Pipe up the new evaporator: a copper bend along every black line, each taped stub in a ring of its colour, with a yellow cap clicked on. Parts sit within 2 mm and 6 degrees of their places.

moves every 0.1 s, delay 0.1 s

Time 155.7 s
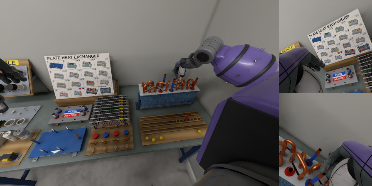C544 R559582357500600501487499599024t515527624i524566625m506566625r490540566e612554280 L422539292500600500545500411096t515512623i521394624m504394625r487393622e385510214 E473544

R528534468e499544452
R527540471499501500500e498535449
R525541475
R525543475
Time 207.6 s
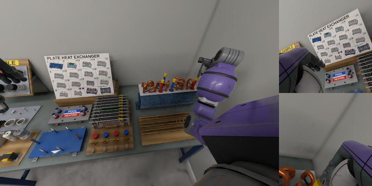C543 R594583373499598519540483590000t521544580i517548625m506544574r490540566e562591294 L422539292500600500545500411096t515512623i521394624m504394625r487393622e385510215 E473544

R500509500
R500510500
R500513500i500501500
R500515500
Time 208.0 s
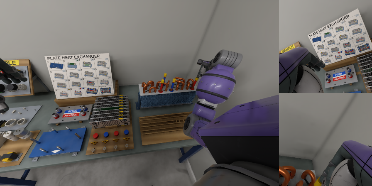C543 R594583373499598521540481590000t521544580i517547624m506544574r490540566e562591293 L422539292500600500545500411096t515512623i521394624m504394625r487393622e385510215 E473544

R500516500
Ri500501500
Ri500501500
hold
R499514500
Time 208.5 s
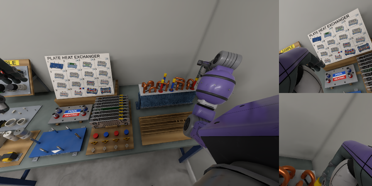C543 R594584374500598522540480590000t521544580i518546624m506544574r490540566e562592293 L422540292500600500545500411096t515512623i521394624m504394625r487393622e385511215 E473544

R494502499
R488488499
R474481498
R459482495i500501500
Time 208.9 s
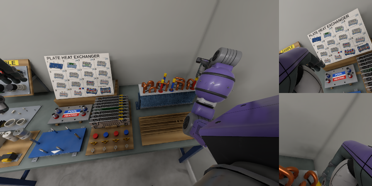C544 R588579372499598519540483590000t521544580i518545624m506544574r490540566e559590295 L422539292500600500545500411096t515512623i521394624m504394625r487393622e384510214 E473544

R449490493
R449497493
R450503494i500501500
R454506495
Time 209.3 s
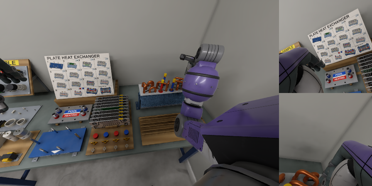C543 R566577369499598520540482590000t521543580i518545623m506544574r490540566e549593293 L422539292500600500545500411096t515512623i521394624m504394625r487393622e385510215 E473544

R468511496e488507489
R482515497i499500500e503508487
R493514499e508507489
R499512500i500502501
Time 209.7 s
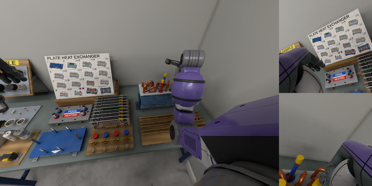C543 R556583368499598519540483590000t521543580i518544623m506544574r490540566e547596289 L422539292500600500545500411096t515512623i521394624m504394625r487393622e385510215 E473544

R500509500i500502501
R500510500
R500513500i499503501
R501515500i499504501
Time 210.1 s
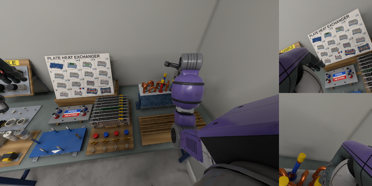C543 R557584369499598521540481590000t521544580i518545624m506544574r490540566e548597288 L422539292500600500545500411096t515512623i521394624m504394625r487393622e385510215 E473544

R500515500
R500515501
Ri499503501
hold
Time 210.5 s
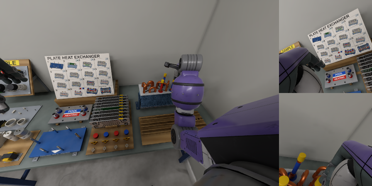C543 R557584369499598522540480590000t521543581i518544623m506544574r490540566e548597287 L422540292500600500545500411096t515512623i521394624m504394625r487393622e385511215 E473544

hold
R500512500i499504502
R498501500i499505502
R494488500i499507502
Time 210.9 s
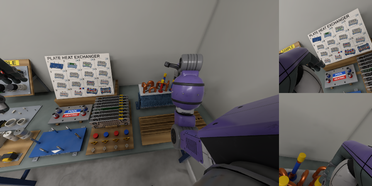C543 R556583368499598520540482590000t521544580i517547624m506544574r490540566e547597288 L422540292500600500545500411096t515512623i521394624m504394625r487393622e385511215 E473544

R480482499i499506502
R466482496i500501500
R462494494i500497499
R466504496
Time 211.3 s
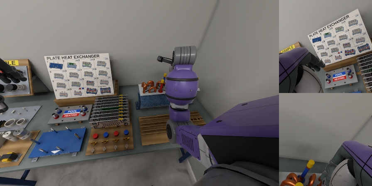C543 R544577367499598520540482590000t521544580i517550625m506544574r490540566e541594291 L422539292500600500545500411096t515512623i521394624m504394625r487393622e385510215 E473544

R478512498i500497499
R491515499i500499500e505506491
R498514499e514506492
R500512500e513504494
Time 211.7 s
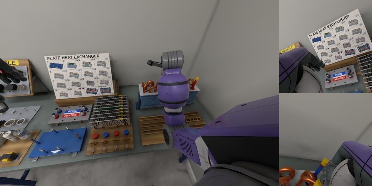C543 R538583366499598519540483590000t521544580i517548625m506544574r490540566e541597288 L422539292500600500545500411096t515512623i521394624m504394625r487393622e385510215 E473544

R500509500e511503496
R500511500e511503495
R500513500e510503495
R501515500e510504494
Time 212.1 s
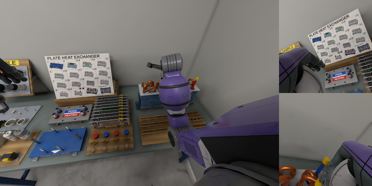C543 R538584367499598521540481590000t521544580i517548625m506544574r490540566e546597287 L422539292500600500545500411096t515512623i521394624m504394625r487393622e385510215 E473544

Re507504495
R500515500
hold
hold
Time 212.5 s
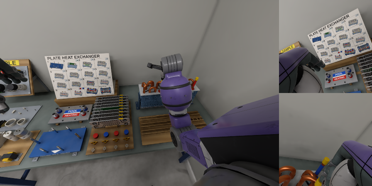C543 R538584367499598522540480590000t521544580i517548624m506544574r490540566e547597288 L422539292500600500545500411096t515512623i521394624m504394625r487393622e385511215 E473544

hold
R501501502
R503489507
R508482521
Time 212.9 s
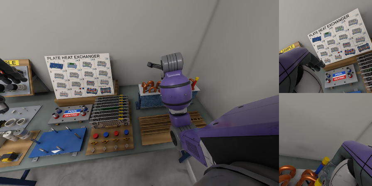C543 R539582367499598519540483590000t521544580i517548625m506544574r490540566e547595290 L422539292500600500545500411096t515512623i521394624m504394625r487393622e385510215 E473544

R513482531
R515494534
R514504533
R509511521
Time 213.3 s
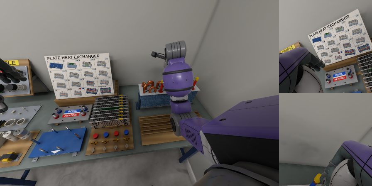C543 R544579381499598519540483590000t521544580i517548625m506544574r490540566e548589299 L422539292500600500545500411096t515512623i521394624m504394625r487393622e385510215 E473544

R504514509
R501514502
R500511500
R500510500
